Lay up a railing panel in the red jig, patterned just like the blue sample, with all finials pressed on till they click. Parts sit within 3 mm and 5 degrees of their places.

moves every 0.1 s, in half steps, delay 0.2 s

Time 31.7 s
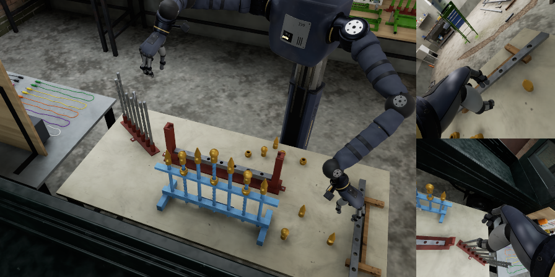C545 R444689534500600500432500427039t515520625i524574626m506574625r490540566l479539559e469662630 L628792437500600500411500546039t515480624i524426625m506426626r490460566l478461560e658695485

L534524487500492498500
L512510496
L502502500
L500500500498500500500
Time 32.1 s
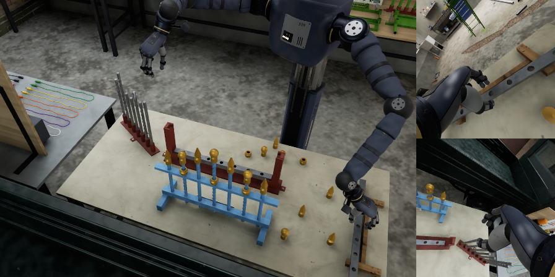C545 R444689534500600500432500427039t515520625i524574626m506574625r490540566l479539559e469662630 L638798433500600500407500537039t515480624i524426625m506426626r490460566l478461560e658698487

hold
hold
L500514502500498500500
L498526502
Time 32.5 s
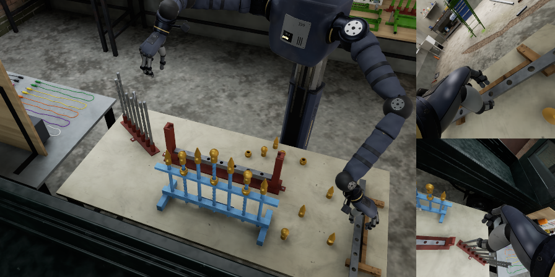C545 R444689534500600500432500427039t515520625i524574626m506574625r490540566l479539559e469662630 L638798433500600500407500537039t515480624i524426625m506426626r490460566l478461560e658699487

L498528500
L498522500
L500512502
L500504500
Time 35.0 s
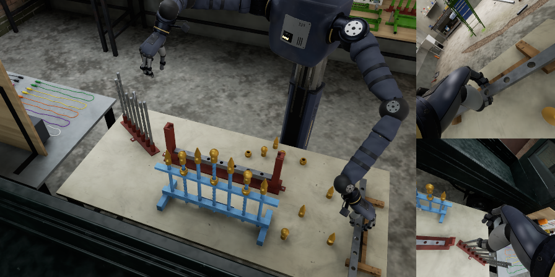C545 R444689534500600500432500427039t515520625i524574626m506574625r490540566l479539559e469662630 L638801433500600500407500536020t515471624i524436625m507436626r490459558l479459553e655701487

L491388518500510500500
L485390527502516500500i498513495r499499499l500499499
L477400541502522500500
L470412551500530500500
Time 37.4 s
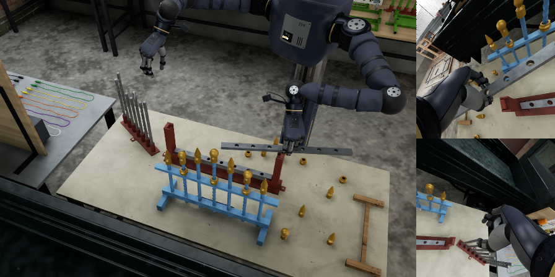C545 R444689534500600500432500427039t515520625i524574626m506574625r490540566l479539559e469662630 L563741481501600500510500600020t515471624i524435625m507435626r490458556l478458551e644684479

L395494534500518500500e406504505
L397500540500518502500e404508513
L402510547500516502500e409512519
L406518553500512502500e407516527
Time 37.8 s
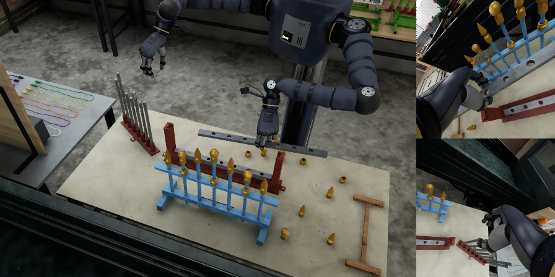C545 R444689534500600500432500427039t515520625i524574626m506574625r490540566l479539559e469662630 L538740488501600500525499597020t515471624i524435625m507435626r490458556l478458551e618685480

L414528561498510502500e409522535
L420534565498508502500e417524539
L426538563500506502500e423524543
L436538556500506500500e431524544
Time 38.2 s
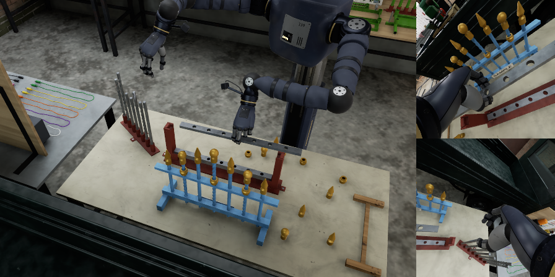C545 R444689534500600500432500427039t515520625i524574626m506574625r490540566l479539559e469662630 L521745499500600500533500595020t515471624i524435625m507435626r490458556l478458551e603688485

L453534542500506500500e451520536
L471526527e471518525
L488514512e486510512
Le496500502
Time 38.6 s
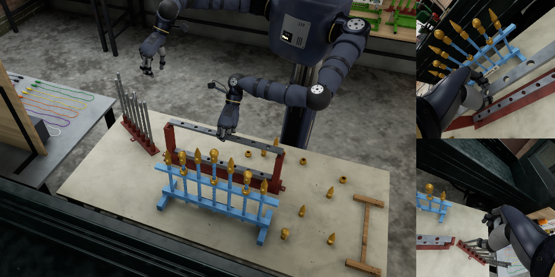C545 R444689534500600500432500427039t515520625i524574626m506574625r490540566l479539559e469662630 L508753510501600500536500593020t515471624i524435625m507435626r490458556l478458551e589693494

hold
hold
L500508498498500500500
L498520498496502500500
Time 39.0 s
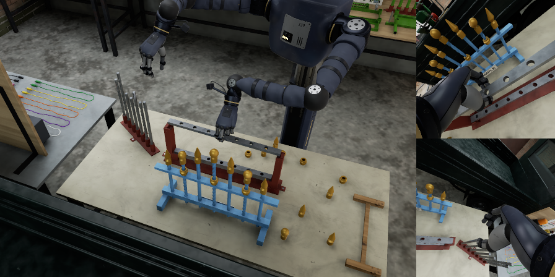C545 R444689534500600500432500427039t515520625i524574626m506574625r490540566l479539559e469662630 L507754510500600500537500593020t515471624i524435625m507435626r490458556l478458551e587694496

L498524500
L500522500
L502518500
L502514502
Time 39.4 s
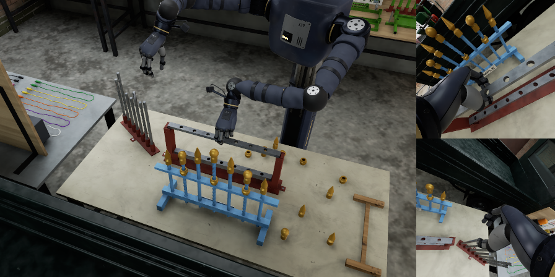C545 R444689534500600500432500427039t515520625i524574626m506574625r490540566l479539559e469662630 L507759510500600499537501593020t515471624i524435625m507435626r490458556l478458551e587696497

hold
L500502500
hold
hold
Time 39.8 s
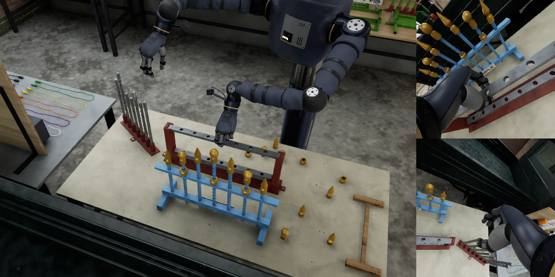C545 R444689534500600500432500427039t515520625i524574626m506574625r490540566l479539559e469662630 L507762510500600498537501593020t516471624i524435625m507436626r490458556l478458551e587698498

L502498500t501479493i499510497m498511495r500499500
Lt500493498i500503499m499504498
Lt500501500i500499500m500499500r500501500
Lt500502500i500498500m501498500r500501500
Lt500503500i500497500m501497500
Lt500504500i500496500m501496500
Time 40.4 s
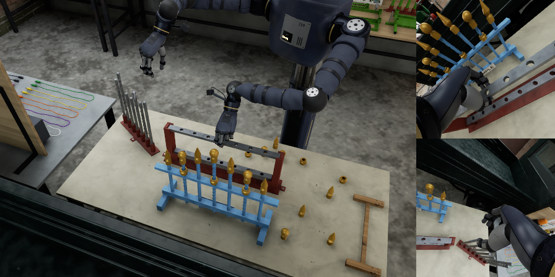C545 R444689534500600500432500427039t515520625i524574626m506574625r490540566l479539559e469662630 L507762510500600499537501593022t515472624i524434625m507435626r490458556l478458551e587698498

Lt500506500i500494500m500494500r500500503l501502502
Lt500504500i500497500m499496500r500501503l501503504
Lr500501507l500502504
hold
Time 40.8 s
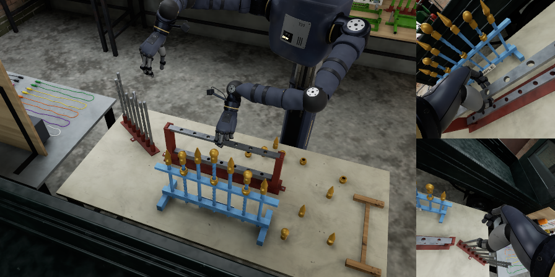C545 R444689534500600500432500427039t515520625i524574626m506574625r490540566l479539559e469662630 L507761510500600498537501593031t515476624i524430625m508430626r490458557l478458551e587698498

Ll500500502
Lr500500502
Lr500500502l501500502
Lr500500502
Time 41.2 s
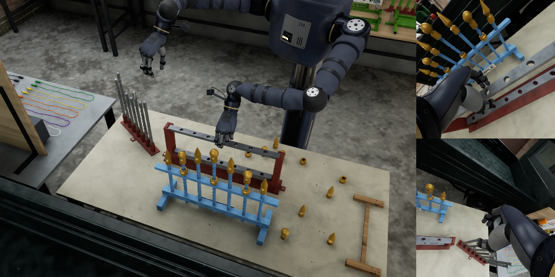C545 R444689534500600500432500427039t515520625i524574626m506574625r490540566l479539559e469662630 L507761510500600498537501593035t515478624i524429625m507428626r490460564l478460556e587698498

Lr500500502l500500502
L500496500l500500502
L500476500
L502456498t500504500i500496500m500496499e498472490
L516452487500498498500i500495500
L535458471500494498500
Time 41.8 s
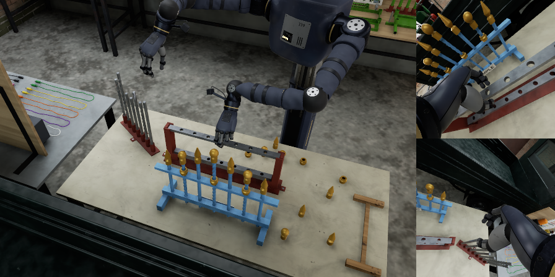C545 R444689534500600500432500427039t515520625i524574626m506574625r490540566l479539559e469662630 L507760510500600499537501593035t515479624i524429625m507428626r490460566l478460559e587697497

L556464452500492500500
L572466438500492500500
L582472433500490500500l500501501e581478455
L584476433500490500500e583476461
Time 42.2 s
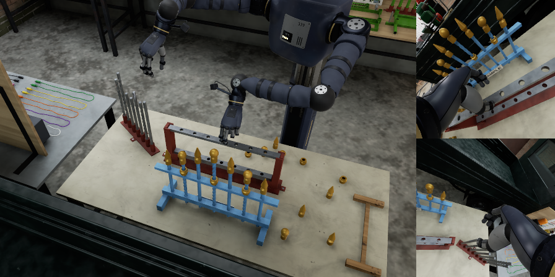C545 R444689535500600500432500427039t515520625i524574626m506574625r490540566l479539559e469662630 L514750504501600498534501594043t515482624i524424625m507424625r490460566l478460559e593691491

L586482437500488500500e589482467
L590490443502486500500e589490475
L594500451502484500500e591494481
L599506457500484498500e592494487
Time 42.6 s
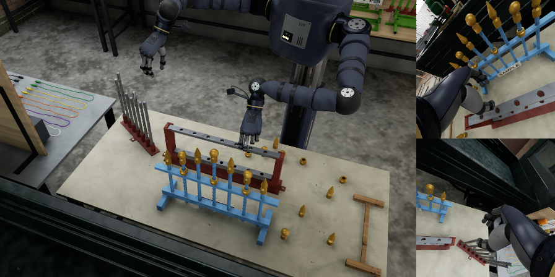C545 R444689534500600500432500426039t515520625i524574626m506574625r490540566l479539559e469662630 L531745490500600498527502596044t515483624i524424625m507424625r490460566l478461560e612687482

L603516464500482498500e592496493
L603524472500480500500
L601530483500480500500
L600536491500480498500
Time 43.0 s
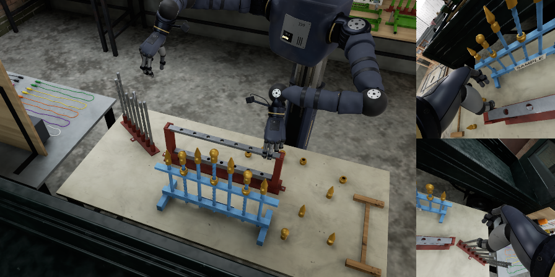C545 R444689534500600500432500427039t515520625i524574626m506574625r490540566l479539559e469662630 L552746480500600499515501599044t515483624i524424625m507424625r490460566l478461560e632686479

L600542497500480500500
L598546501502480500500
L598548505502480500500e569500520
L596550509500482500500e563494520
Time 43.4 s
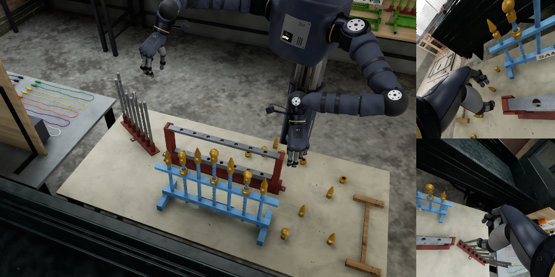C545 R444689534500600500432500427039t515520625i524574626m506574625r490540566l479539559e469662630 L574754477500600499500501600044t515483624i524424625m507424625r490460566l478461560e650688481

L594552513500482500500
L593554517500484500500
L591556519500486500500
L589556523500486500500
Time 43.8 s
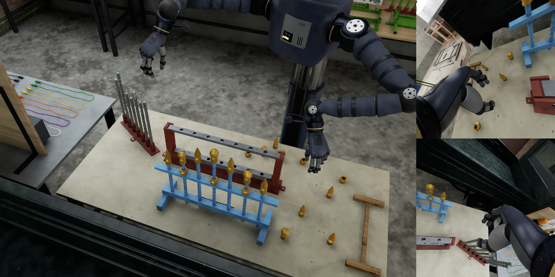C545 R444689534500600500432500427039t515520625i524574626m506574625r490540566l479539559e469662630 L595765479500600500486500599044t515483624i524424625m507424625r490460566l478461560e664687485

L589558525500486500500
L587560529500488500500
L585562531502490500500
L581562533502490500500
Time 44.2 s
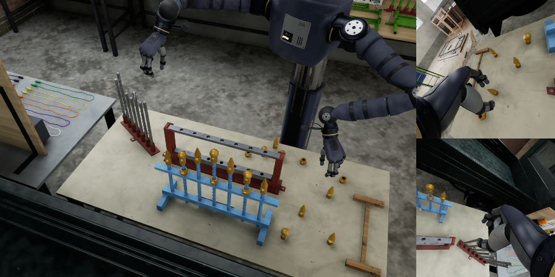C545 R444689534500600500432500427039t515520625i524574626m506574625r490540566l479539559e469662630 L614777483500600500475500597044t515483624i524424625m507424625r490460566l478461560e675688491

L581562533500490500500
L575562531500492500500e504512508
L559556524500494500500
L537544517500496500500
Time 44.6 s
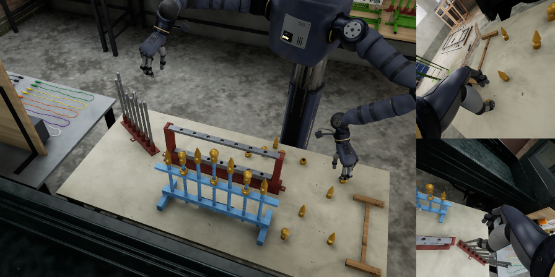C545 R444689534500600500432500427039t515520625i524574626m506574625r490540566l479539559e469662630 L632790490500600500468500595044t515483624i524424625m507424625r490460566l478461560e681689495

L518524509
hold
L500500500
hold
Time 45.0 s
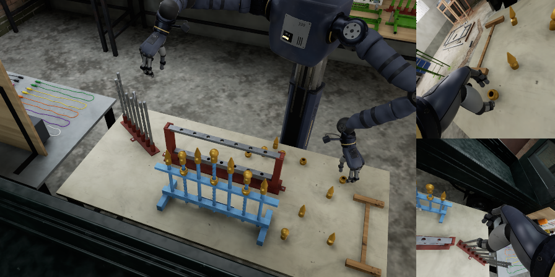C545 R444689534500600500432500427039t515520625i524574626m506574625r490540566l479539559e469662630 L641800494499600500465500594044t515483624i524424625m507424625r490460566l478461560e680692496

hold
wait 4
L498518500
L498536500
L498538502
